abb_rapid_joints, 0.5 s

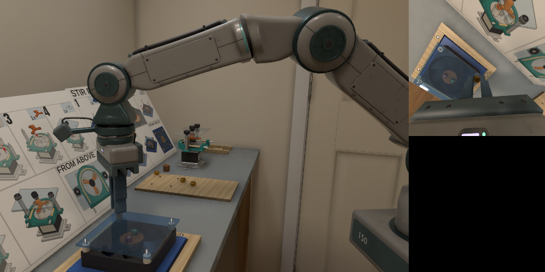R joints -8 48 -16 62 13 71 148, 707 -2 78, 0 1 -100, 41 -91 -1, 15. Torso joints 405. Base. Camera 609 585 341, -10 -97 -22, -100 10 2
MoveAbsJ [-7.7,48.4,-16.1,62.2,13.0,71.1,148.4], vmax, fine, tool0;
g_MoveTo 14.7;
Set_torso [404.7];
Set_base [0.0,0.0,0.0];

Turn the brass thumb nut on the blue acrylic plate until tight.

MoveAbsJ [-7.1,48.4,-14.7,62.3,11.9,70.8,142.4], vmax, fine, tool0;
g_MoveTo 29.7;
